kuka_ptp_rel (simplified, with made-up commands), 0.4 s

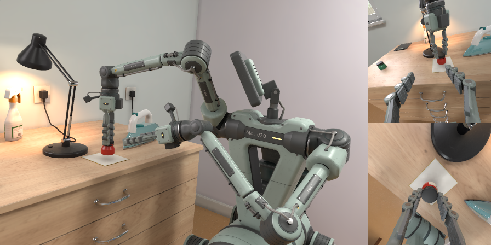R joints 136 -11 106 106 47 75 154, 381 -496 884, 0 -1 -100, -84 -54 0, 40. L joints 60 -3 -57 109 -127 59 11, 416 -318 924, 13 -94 -32, -99 -14 1, 82. Torso joints 200. Camera 1156 415 1197, -79 -58 -19, -60 80 8

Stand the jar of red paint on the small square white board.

R: PTP_REL {A1 0.01, A2 0.04, A3 -0.05, A4 0.14, A5 0.01, A6 -0.09, A7 -0.17}
R: GRIP(31.1)
L: PTP_REL {A1 0.18, A2 -9.81, A3 -5.76, A4 -10.77, A5 -2.76, A6 -5.02, A7 -2.52}
